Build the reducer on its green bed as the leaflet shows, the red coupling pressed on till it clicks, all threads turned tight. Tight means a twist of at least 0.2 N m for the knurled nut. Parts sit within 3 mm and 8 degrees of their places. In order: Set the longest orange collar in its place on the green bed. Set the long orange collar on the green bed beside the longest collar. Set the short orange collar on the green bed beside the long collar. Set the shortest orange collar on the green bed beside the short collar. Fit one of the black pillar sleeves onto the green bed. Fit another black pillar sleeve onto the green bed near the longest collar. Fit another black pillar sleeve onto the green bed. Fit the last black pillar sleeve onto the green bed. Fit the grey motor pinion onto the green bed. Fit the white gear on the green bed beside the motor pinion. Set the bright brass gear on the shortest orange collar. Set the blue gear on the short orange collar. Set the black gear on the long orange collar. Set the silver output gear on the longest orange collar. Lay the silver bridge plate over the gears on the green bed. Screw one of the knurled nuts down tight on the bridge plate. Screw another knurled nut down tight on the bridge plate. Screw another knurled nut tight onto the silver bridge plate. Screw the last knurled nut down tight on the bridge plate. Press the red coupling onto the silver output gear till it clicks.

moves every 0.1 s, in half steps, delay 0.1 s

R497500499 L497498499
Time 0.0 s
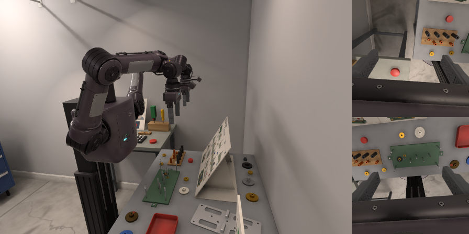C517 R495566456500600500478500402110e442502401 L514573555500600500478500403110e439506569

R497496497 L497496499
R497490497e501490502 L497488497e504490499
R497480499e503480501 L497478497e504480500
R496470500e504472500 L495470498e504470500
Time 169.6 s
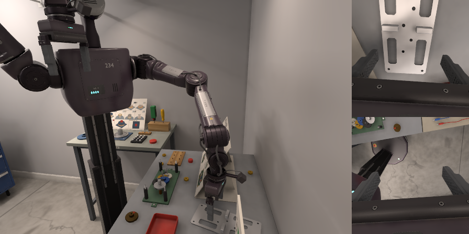C517 R426506389500600500471500404110e348443397 L531637396499600500452500412110e520527458

L532530494499498498500
L513518499
hold
hold
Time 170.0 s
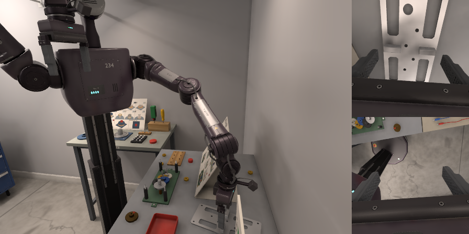C517 R425506389500600500471500404110e348443397 L539644393499600500454500411110e512533450

hold
hold
hold
L498496505
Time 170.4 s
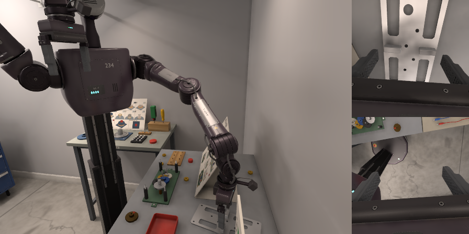C517 R426506390500600500471500404110e348443397 L540644393500600500454500411110e512533450

hold
hold
hold
L497518503
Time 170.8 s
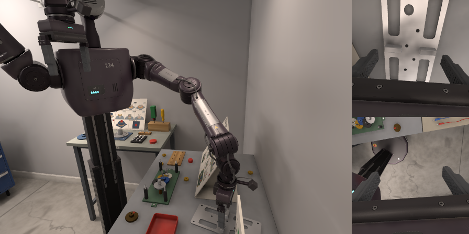C517 R425506389500600500471500404110e348443397 L540644394500600500454500411110e513533451

L499538503500498500500
L497540503
L496528501499500498500
L497514503
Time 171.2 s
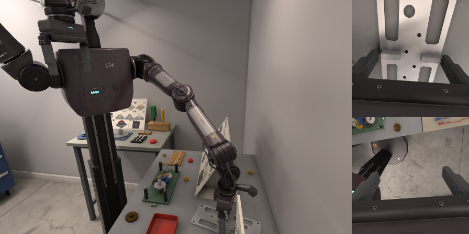C517 R426506389500600500471500404110e348443397 L540651393499600500454500411110e505539446

hold
hold
L496496506498500501460
L496496506500500500460
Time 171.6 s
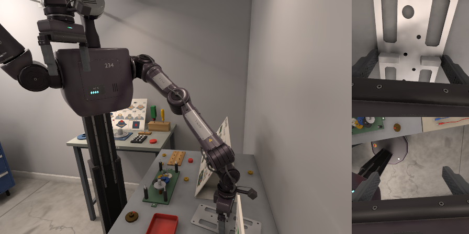C517 R425506389500600500471500404110e348443397 L540653393500600500454500411110e501542445

L496496506500500500460
L495496504500500500460
L495496504500500500490
L496496506500500500490
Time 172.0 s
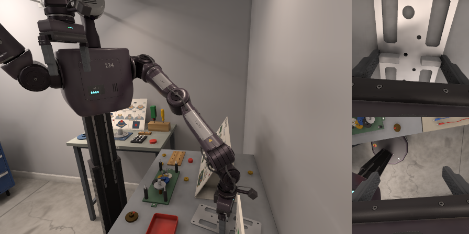C517 R425506389500600500471500404110e348443397 L540653393500600500454500411104e501543445

L496496506500500500490
hold
hold
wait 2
L495466509e553460524
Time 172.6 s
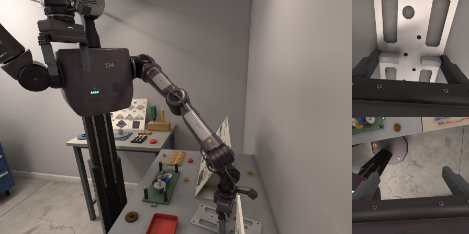C517 R425506389500600500471500404110e348443397 L540653393500600500454500411103e500543444

L495432509
L496402506
L482400514
L456420524500502500500
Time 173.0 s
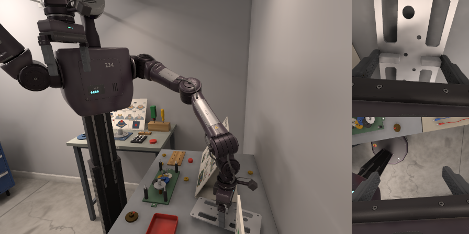C517 R426506389500600500471500404110e348443397 L540641394500600500454500411103e515531453

L427452538500506500500
L411476547500506500500e529484551
L407486548500506500500e519490537
L405494549501508502500e513500532
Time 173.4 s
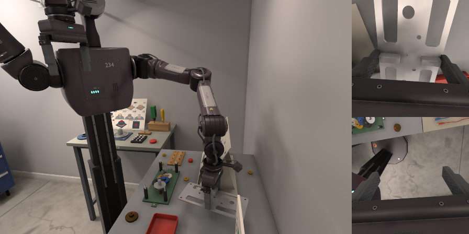C517 R426506390500600500471500404110e348442397 L529629400501600500452500412103e526523466

L408496550501512502500e509500522
L415494556501518502500
L420492558501526502500
L433494557500532500500
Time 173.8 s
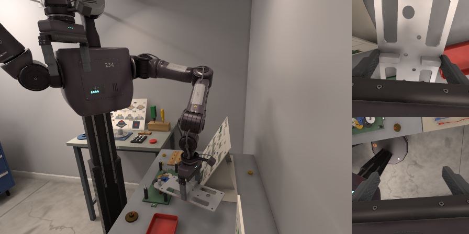C517 R426506389500600500471500404110e348442397 L507628412500600500444500417103e528522473

L446494554500534500500
L456494550501534502500
L465496547501534502500e505490513
L470496542500534500500
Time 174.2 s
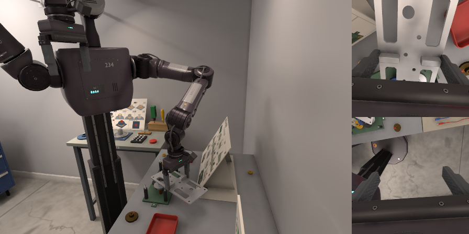C517 R425506390500600500471500404110e348442397 L494627424500600500425500434103e530523479

L473496541500534500500
L473496541502536499500
L473494541502534499500
L473494541500534500500
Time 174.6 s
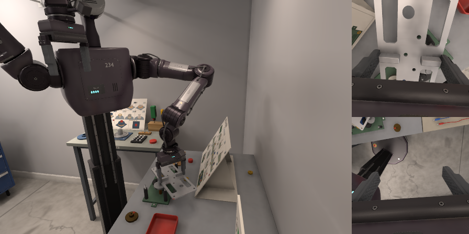C517 R426506390500600500471500404110e349442397 L488627433500600500410500457103e531521482

L473496541500534500500
L475496540500534500500
L475496540500534500500e503492507
L473496541501534502500
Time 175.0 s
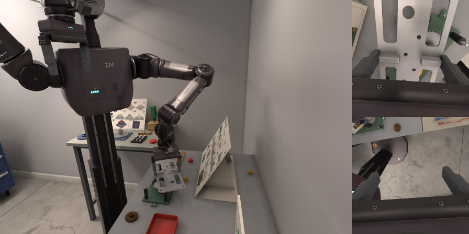C517 R426506390500600500471500404110e349443397 L484627441500600500402500479103e532521485

L475496540500534500500
L475496540500534500500
L476498538500532500500
L483508528500524500500
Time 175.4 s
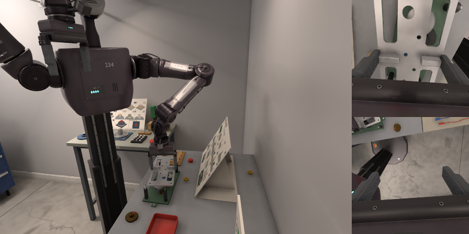C517 R426506390500600500471500404110e349442397 L478626451500600500400500509103e532520488

L488516518502514499500
L493512509500506500500
hold
hold
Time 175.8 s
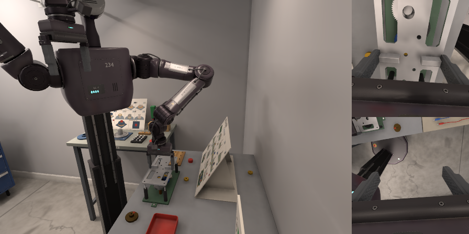C517 R426506390500600500471500404110e349442397 L475629455500600500402500522103e532522488

hold
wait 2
L497498499
hold
L497498499
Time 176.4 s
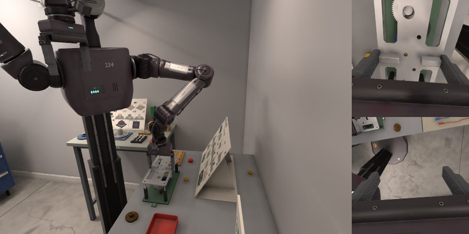C517 R426506390500600500471500404110e349442397 L475629455500600500402500522103e532522488

hold
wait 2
L498498501
L499502498
L499506498
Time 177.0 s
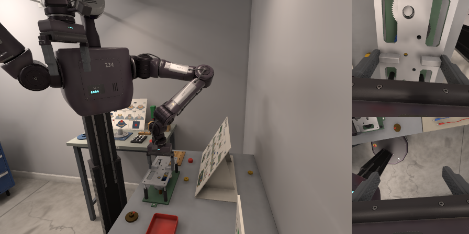C517 R426506390500600500471500404110e349442397 L475629455500600500402500522103e532523488

L498508501
L497508503
L497508503
L498508501e496510500
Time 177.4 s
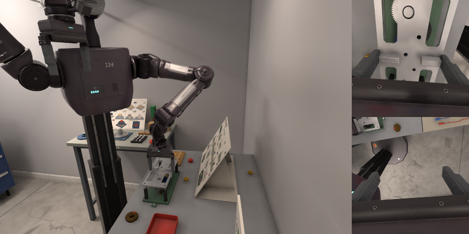C517 R426506390500600500471500404110e349442397 L475631454500600500402500522103e531524488

L498508501500500500500e494516507
L498508501e496514506
L499508503
L498508501
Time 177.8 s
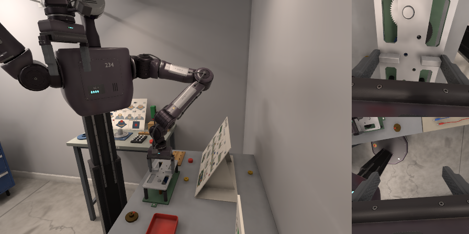C517 R426506390500600500471500404110e349443397 L475634454500600500402500522103e531526488

L498506501
L498506501
L498504501
hold
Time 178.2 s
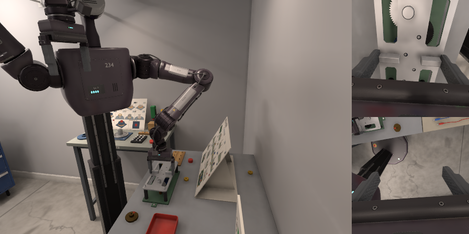C517 R426506390500600500471500404110e349443397 L476636454500600500402500522103e531528488

L497500503
hold
hold
L498500501
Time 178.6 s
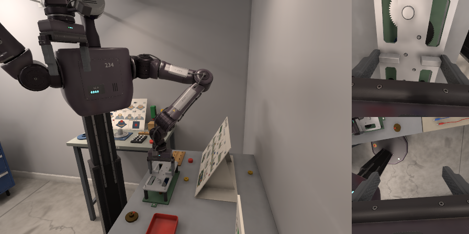C517 R426506390500600500471500404110e349443397 L476637454500600500402500522103e530528489

L498502501500500500510
L498500501
hold
hold
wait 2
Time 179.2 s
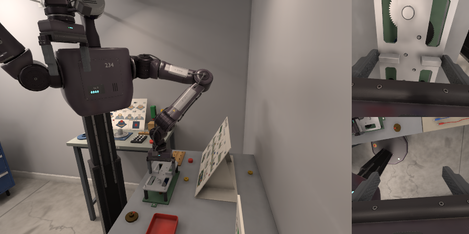C517 R426506390500600500471500404110e349443397 L475637454500600500402500522110e530528488

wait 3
L498468501
L505440502500498500460
L534446510500490500460
L565466521502484499460
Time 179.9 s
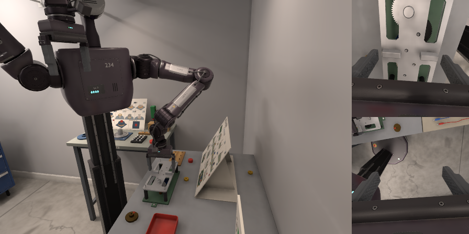C517 R426506389500600500471500404110e349443397 L476630454500600500402500521110e531525491

L581488525500480500500
L588506527500478500460e496470581
L588520527500478500460
L578534522500480500460
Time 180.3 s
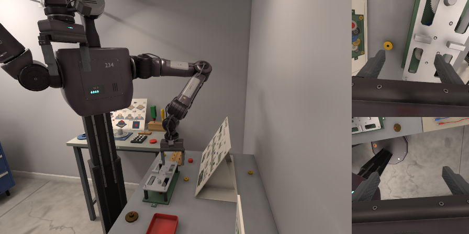C517 R426506390500600500471500404110e349443397 L493627459500600500400500507079e532517509

L551556514499486498500
L524572505499494498500
L505566502e499536477
L498548501
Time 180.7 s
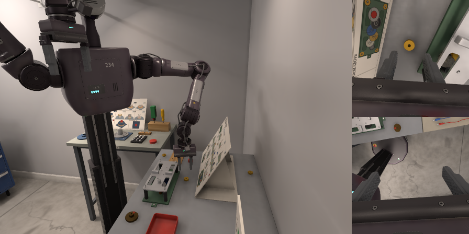C517 R426506390500600500471500404110e349442397 L506639463500600500400500496039e531519513

L496524501
L496506501
hold
hold
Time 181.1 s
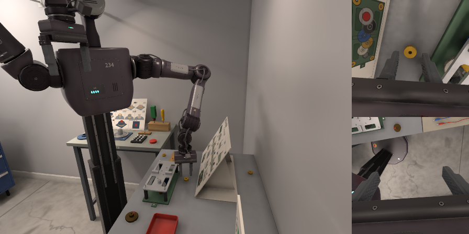C517 R426506390500600500471500404110e349443397 L506646463500600500400500496039e531523511

L498516501
L498532501
L498534501
L499526503
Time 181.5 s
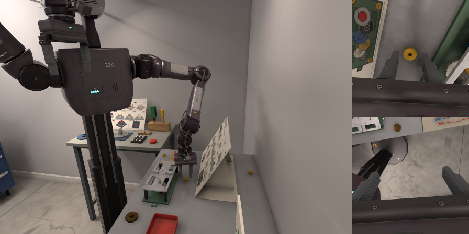C517 R426506390500600500471500404110e349443397 L506649463500600500400500497039e530525509

L498514501
L498502501
hold
L498498501500500500461
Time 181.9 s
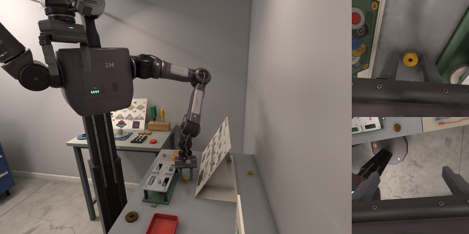C517 R426506390500600500471500404110e349443397 L506653463500600500400500496039e530527507

L498498501
hold
hold
hold
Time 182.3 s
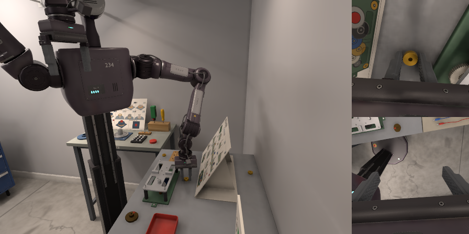C517 R426506390500600500471500404110e349443397 L506653463500600500400500496024e530527507

hold
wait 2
L498468501
L497436499
L494418496500498500500
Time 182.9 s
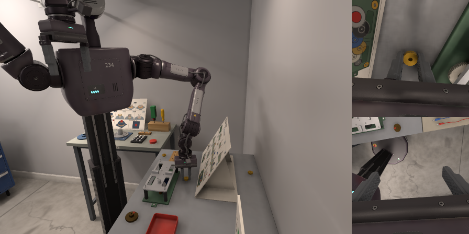C517 R426506390500600500471500404110e349443397 L506650463500600500400500496023e530526509

L488414487500494500500e501466519
L472430464502484499500e508482477
L457454437502476499500e511506435
L447474422502472499500e510520414
